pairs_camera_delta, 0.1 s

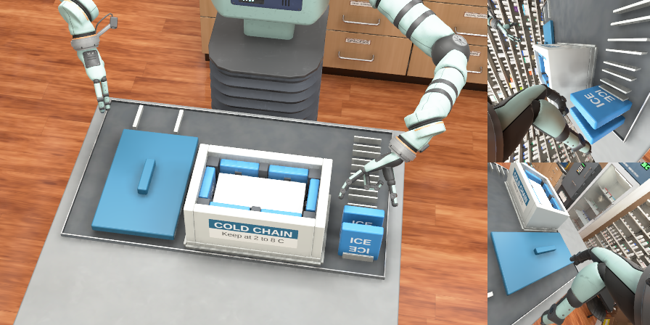R -340 -167 1943, 0 64 76, 29 73 -62, 81, tips 13 -16 101, 17 93 103, 3 95 103. L 291 85 1815, -6 99 9, 97 8 -21, 64, tips 10 5 104, 16 -29 61, 3 -113 98. Base. Camera 1579, 0 -65 -76

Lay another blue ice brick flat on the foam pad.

R: thumb thumb_x=+0 thumb_y=+0 thumb_z=+0 index index_x=+0 index_y=+1 index_z=-1 middle middle_x=+0 middle_y=+0 middle_z=+0 | L: position x=+0 y=+5 z=+6 grip=+1 thumb thumb_x=+0 thumb_y=+0 thumb_z=+0 middle middle_x=+0 middle_y=+0 middle_z=+0 | base forward=+0 left=+0 turn_left=+0.0
